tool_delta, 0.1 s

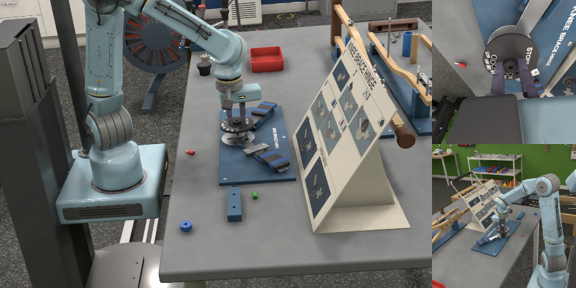R -15 655 1362, 0 100 0, 99 0 13, 21. Base. Camera 1527, -4 47 88, 100 9 0

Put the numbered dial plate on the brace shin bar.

R499501505500500500490
